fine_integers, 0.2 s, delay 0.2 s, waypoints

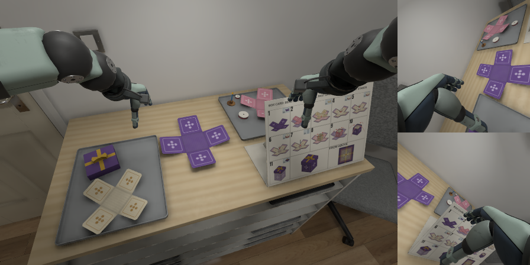R 520 -187 319, 0 0 -100, 100 5 0, 81, tips 13 -10 103, 18 89 104, 3 90 105, -11 90 102. L 522 219 267, 0 0 -100, -100 5 0, 81, tips 13 10 103, 18 -89 104, 3 -89 105, -11 -90 102. Base. Camera 133 10 612, 69 8 -72, 12 -99 0
51992,-18712,31946,-21611,-22778,27,8060,1252,-1033,10330,1775,8898,10428,330,8962,10529,-1056,8989,10218,52212,21883,26690,21652,-22748,-51,8060,1262,1028,10332,1775,-8898,10428,335,-8947,10526,-1057,-9014,10208,0,0,0

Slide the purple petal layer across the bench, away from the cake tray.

52583,-11077,26271,-18113,-25654,69,8060,1251,-1032,10330,1776,8897,10428,329,8961,10529,-1056,8988,10219,56387,19520,17211,17992,-25752,73,8060,1262,1027,10332,1776,-8898,10428,335,-8946,10526,-1057,-9014,10208,42,60,-10
